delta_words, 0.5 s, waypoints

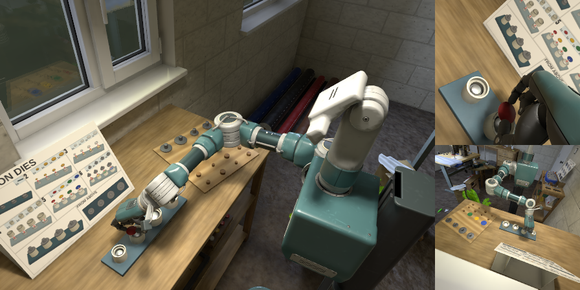R -219 816 523, 0 100 -1, -100 0 9, 16, tips 17 25 106, 17 68 108, 7 45 64, -10 42 58, -22 41 53. Base. Camera 889, 4 65 76, 100 -6 0

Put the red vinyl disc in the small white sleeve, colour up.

R left 32 near 53 tipaway 0 close 15t500503499i500496499m500500500r500499500l500500500 B500501500
